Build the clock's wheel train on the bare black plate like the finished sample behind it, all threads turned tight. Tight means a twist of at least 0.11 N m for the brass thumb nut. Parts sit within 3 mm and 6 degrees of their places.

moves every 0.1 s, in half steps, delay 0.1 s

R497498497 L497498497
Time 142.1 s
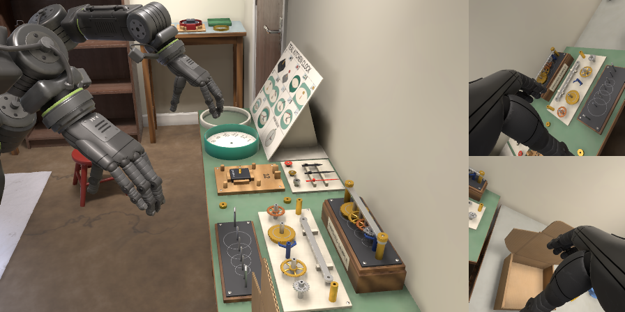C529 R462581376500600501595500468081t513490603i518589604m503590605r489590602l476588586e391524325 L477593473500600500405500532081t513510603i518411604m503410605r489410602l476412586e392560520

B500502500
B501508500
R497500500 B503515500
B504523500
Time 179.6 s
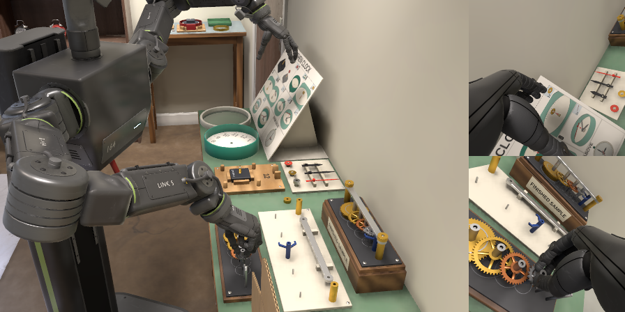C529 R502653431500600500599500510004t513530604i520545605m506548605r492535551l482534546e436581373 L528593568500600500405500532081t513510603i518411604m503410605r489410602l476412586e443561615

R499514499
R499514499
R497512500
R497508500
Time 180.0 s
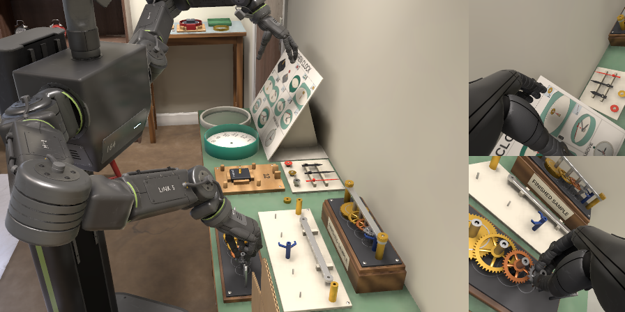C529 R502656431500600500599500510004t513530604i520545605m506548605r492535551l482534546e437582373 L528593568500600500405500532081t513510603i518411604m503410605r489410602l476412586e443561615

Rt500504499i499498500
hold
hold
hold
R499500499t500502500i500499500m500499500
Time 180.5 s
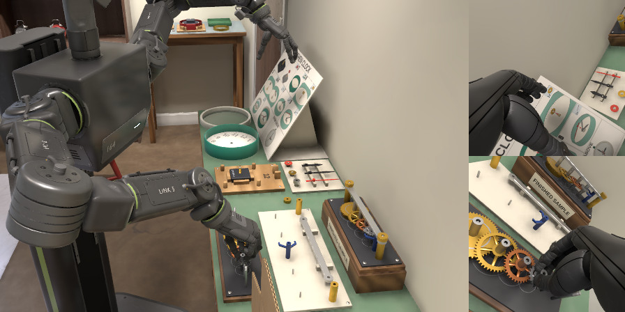C529 R502656431500600500599500510004t513530604i519544605m506548605r492535551l482534546e437583373 L528593568500600500405500532081t513510603i518411604m503410605r489410602l476412586e443561615

R499498499t500499500i500501500m500501500
hold
R499494499t500498500i500502500m500502500
R499478499t500498500i500503500m500502500e497484500
R500462500t500496500i500504500m500504500e494470497
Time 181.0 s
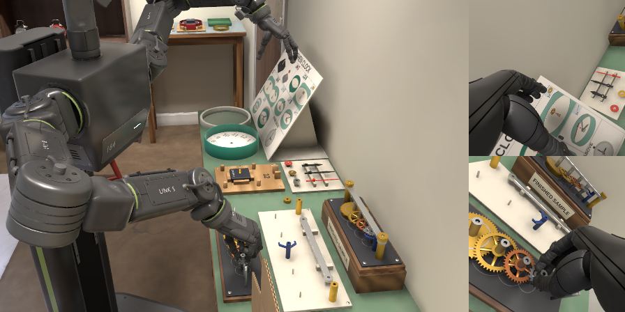C529 R502656431500600500599500510006t513529604i519546605m506549605r492535551l482534546e437583373 L528593568500600500405500532081t513510603i518411604m503410605r489410602l476412586e443561615

R512456505t500496500i500508500m500505500r500500502l500500501
R529462516r500499502
R558476529t500498500r500499503l500500501
R585490541i500502500l500500501
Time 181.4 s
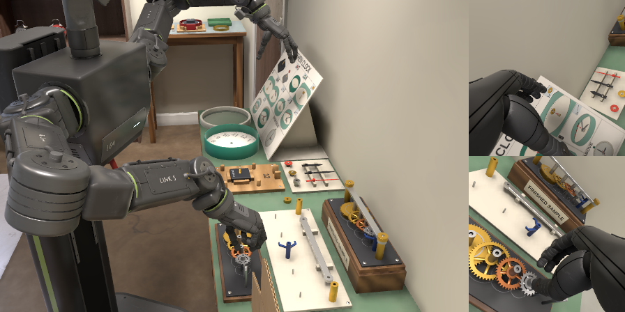C529 R504650432500600500599500510017t513524605i519553605m506554605r492534553l482534547e438578374 L528592568500600500405500532081t513510603i518411604m503410605r489410602l476412586e443560615

R604498550r500500502l500500501
R605504551l500500501e592498569
R584516542l500500501
R555526529500498497500
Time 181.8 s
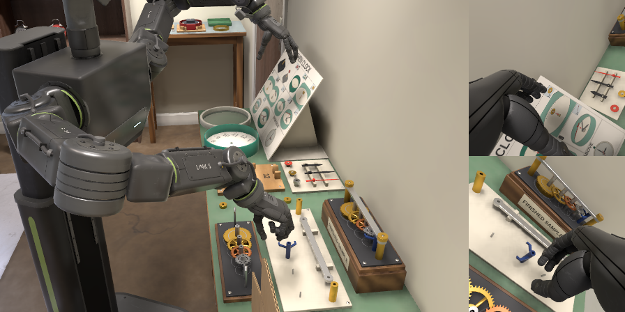C529 R520649439499600500599501510019t513524604i519555605m506555605r492534555l482534548e452577383 L528593568500600500405500532081t513510603i518411604m503410605r489410602l476412586e443560615

R527524515
Rl501500501
hold
R499502499
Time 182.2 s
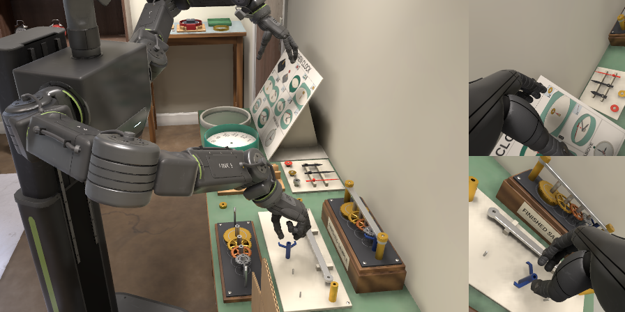C529 R528653443500600500599501511019t513524604i519555605m506555605r492534555l482533549e458579388 L528593568500600500405500532081t513510603i518411604m503410605r489410602l476412586e443561615

Rl500499500
hold
hold
R497508497
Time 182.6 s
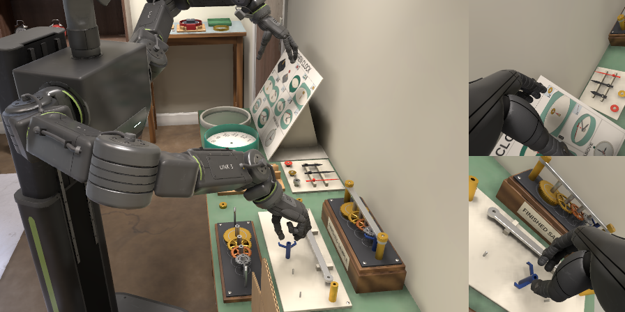C529 R528653443500600500599500511019t513524604i519555605m506555605r492534555l482533550e458580388 L528593568500600500405500532081t513510603i518411604m503410605r489410602l476412586e443561615

R497516497t500503500i500498500m500497500
R499524499500502500500t500505500i500496500m500495500
R499526499t500505500m500495500
Rt500505500i500496500m500495500
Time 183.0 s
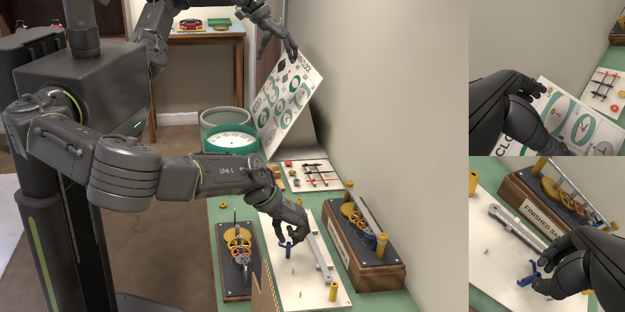C529 R528656443500600500599500510012t513527605i519552605m506551605r492534555l482533550e458581388 L528593568500600500405500532081t513510603i518411604m503410605r489410602l476412586e443561615

R496510499t500501500i501500500m500499500
Rt500504499i500498500m499498499r500500499l500500499
Rt500504499m499498499r500500498l500501498
Rr500500497
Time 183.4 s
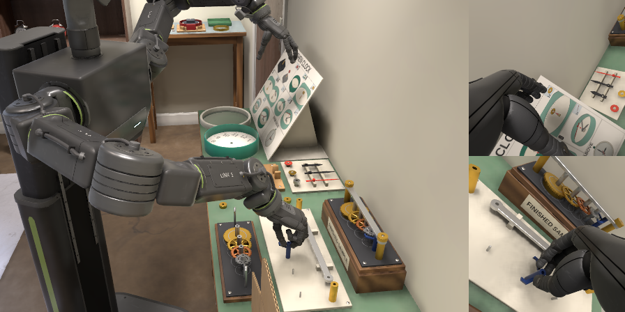C529 R527658443500600500599500510007t513530604i520550605m505549605r492534555l482533549e459583388 L528593568500600500405500532081t513510603i518411604m503410605r489410602l476412586e443561615

Rt500503499m500498499l501501498
Ri500499499m500497499r500501498
Ri500498499l500500499
R499488499m500498500
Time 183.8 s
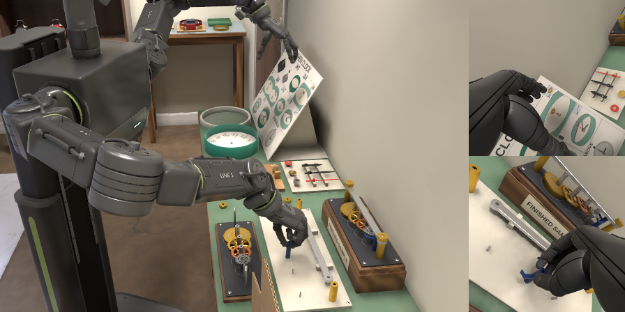C529 R527658443500600500599500510004t513532604i520549605m505547605r492534552l482534547e459583388 L528593568500600500405500532081t513510603i518411604m503410605r489410602l476412586e443561615

R499468499r500500499
R497446497i500499500
R490430493t499503499e484456491
R470430480500498500500e467452477
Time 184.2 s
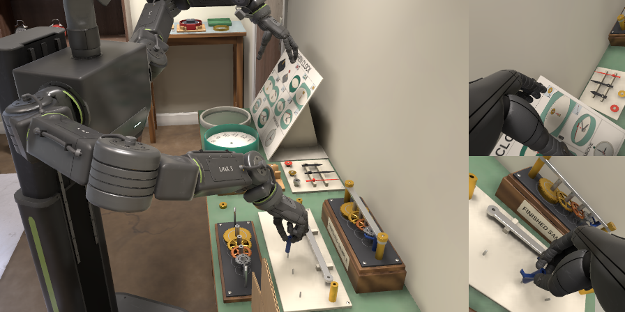C529 R528653443500600499599500510004t513531604i520548605m505547605r492534551l482534547e458581388 L528593568500600500405500532081t513510603i518411604m503410605r489410602l476412586e443561615

R439440457500494500500e436458454
R411460434501492501500e406472434
R394478421501492501500
R397494423501492501500
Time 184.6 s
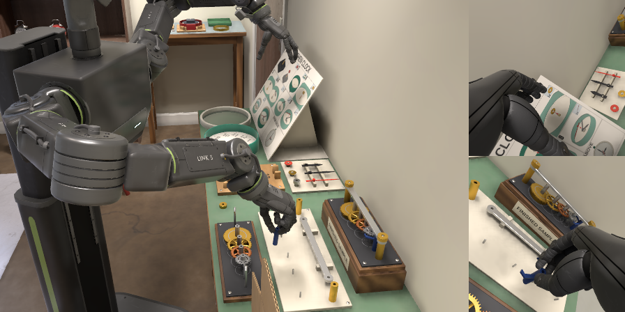C529 R518643435500600500599500513004t513532604i520548605m505547605r492534551l482534547e449574381 L528593569500600500405500532081t513510603i518411604m503410605r489410602l476412586e443561615

R411504434500492500500
R436510454
R462514473
R483512489
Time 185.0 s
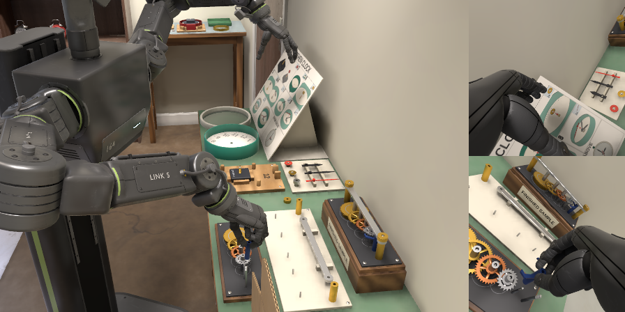C529 R504644425501600500599499517004t513532604i520548605m505547605r492534551l482534547e431575371 L528592568500600500405500532081t513510603i518411604m503410605r489410602l476412586e443561615

hold
R499504499
hold
hold
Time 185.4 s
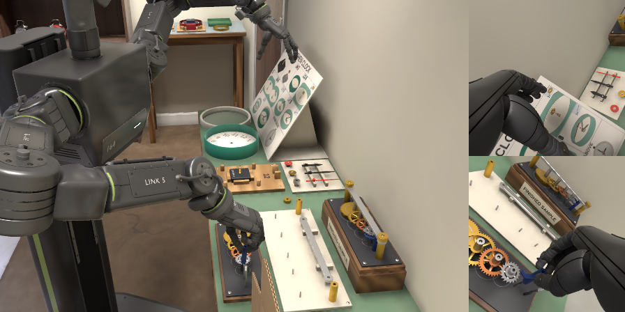C529 R503645425500600500599500517004t513532604i520548605m505547605r492534551l482534547e429576370 L528593568500600500405500532081t513510603i518411604m503410605r489410602l476412586e443561615

hold
R499500499500504500500
R501502499500512500500
R501504499500516500500
R501508499
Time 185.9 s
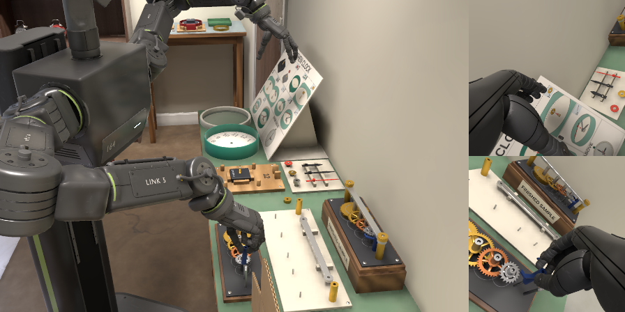C529 R503646424500600500599500513004t513532604i520548605m505547605r492534551l482534547e429577371 L528592568500600500405500532081t513510603i518411604m503410605r489410602l476412586e443561615

R499510499500506500500
R496514499
R494514500
R494514500
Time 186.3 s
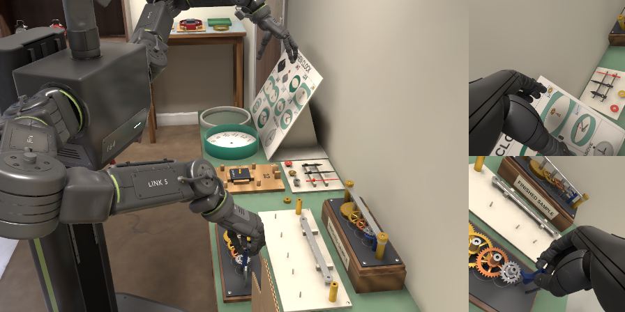C529 R503648424500600500600500509004t513532604i520548605m505547605r492534551l482534547e430578371 L528593568500600500405500532081t513510603i518411604m503410605r489410602l476412586e443561615

R494512500
R494512500
R494512500
R496514499e503504500
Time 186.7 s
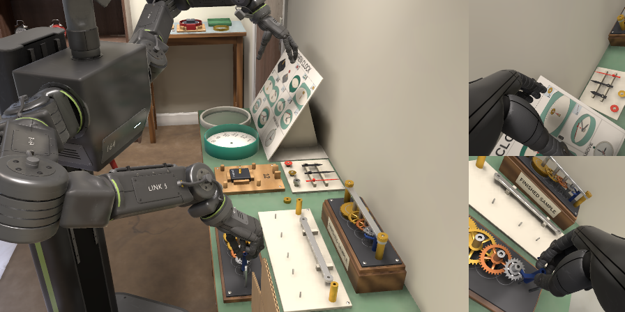C529 R503650424500600500600500509004t513532604i520548605m505547605r492534551l482534547e430579371 L528593568500600500405500532081t513510603i518411604m503410605r489410602l476412586e443561615

R497514500e507500501
R499514499
R497514500t500502500m500498499
R497514500
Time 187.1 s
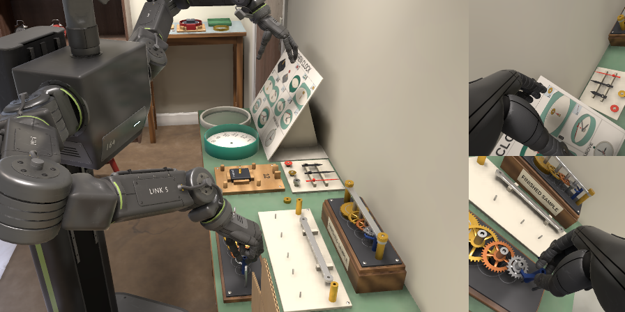C529 R503652424500600500600500509004t513532604i520548605m505547605r492534551l482534547e431580371 L528592568500600500405500532081t513510603i518411604m503410605r489410602l476412586e443560615

R497514500
R497514500
R499514499
R499510499
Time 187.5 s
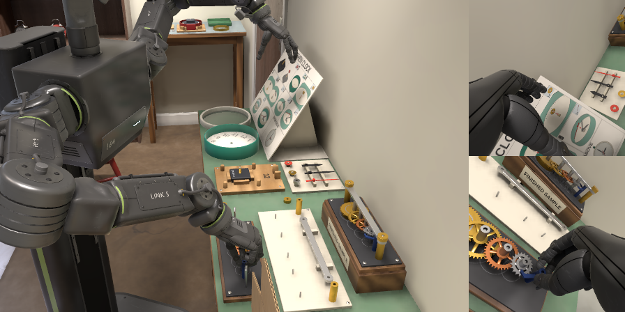C529 R502655424500600500600500510004t513531604i520548605m505547605r492534551l482534547e432581371 L528593568500600500405500532081t513510603i518411604m503410605r489410602l476412586e443560615

hold
hold
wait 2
R497496500
R497494500500498500500
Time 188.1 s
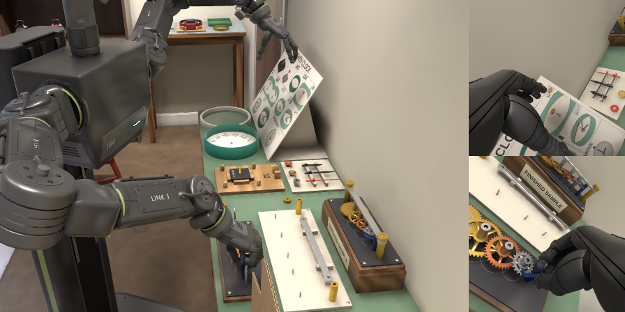C529 R503656424500600500600500510004t513531604i520548605m505547605r492534551l482534547e432582371 L528593568500600500405500532081t513510603i518411604m503410605r489410602l476412586e443560615

R499494499500492500500
R499496499501486499500
R499502499
R497508500500492500500
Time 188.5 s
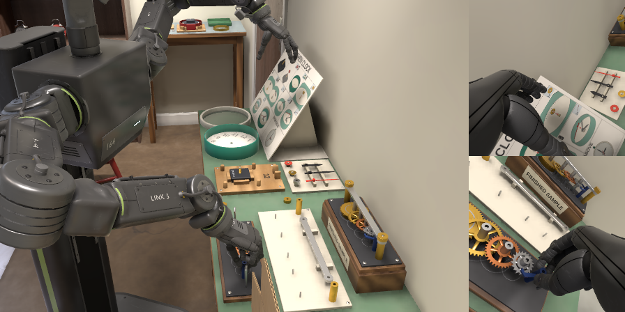C529 R503655424500600500599500513004t513531604i520548605m505547605r492534551l482534547e431581371 L528593568500600500405500532081t513510603i518411604m503410605r489410602l476412586e443560615

hold
R497506500
hold
hold
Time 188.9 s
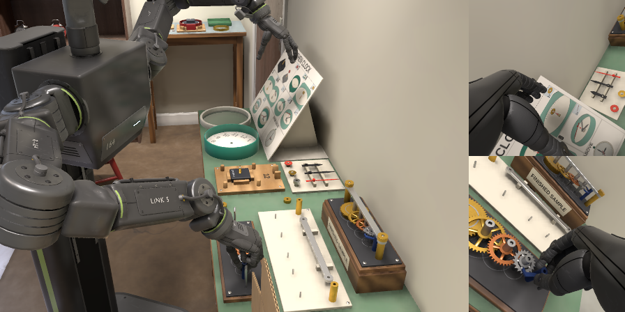C529 R503656424500600500599500517004t513531604i520548605m505547605r492534551l482534547e431582371 L528592568500600500405500532081t513510603i518411604m503410605r489410602l476412586e443560615

hold
R497500500
R497496500
R497494500
R499494501500502500500
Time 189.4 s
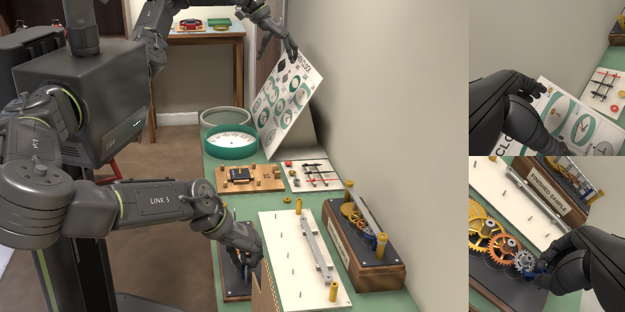C529 R502656424500600500599500517004t513531604i520548605m505547605r492534551l482534547e431582371 L528593568500600500405500532081t513510603i518411604m503410605r489410602l476412586e443560615

R499498501
R497504500t500503499i499498500
R499508499
hold
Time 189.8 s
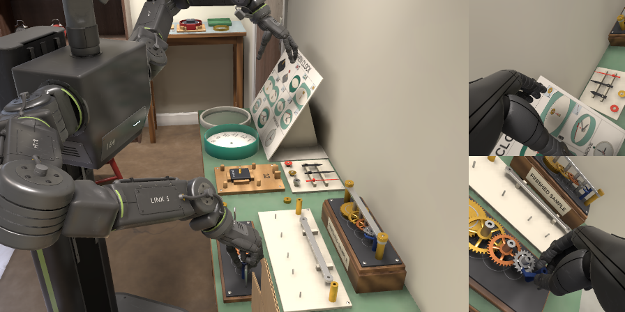C529 R502656424500600500599501516004t513532604i520548605m505547605r492534551l482534547e432582371 L528593568500600500405500532081t513510603i518411604m503410605r489410602l476412586e443560615

hold
R497504500
hold
R499500499
R497498500
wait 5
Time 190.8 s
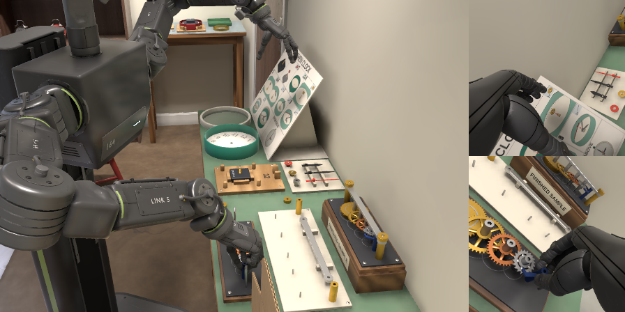C529 R503657424500600500599501516004t512531604i519548605m505547605r492534551l482534547e432582371 L528593568500600500405500532081t513510603i518411604m503410605r489410602l476412586e443560615

R497498500t501502499r500500501
R497496500500496500500
R497496500501486499500
R499496499501474499500t500503499
R499498499500464500500i500498499e490498496
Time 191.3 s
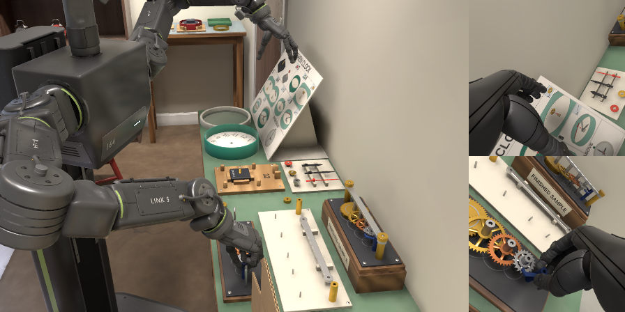C529 R503656424500600500598500518004t513531604i519548605m505547605r492534552l482534547e431582371 L528593568500600500405500532081t513510603i518411604m503410605r489410602l476412586e443560615

R499498499500458500500r500500499
R497500500500458500500e496498499
R499498499500460500500e500496500
R499500499500472500500
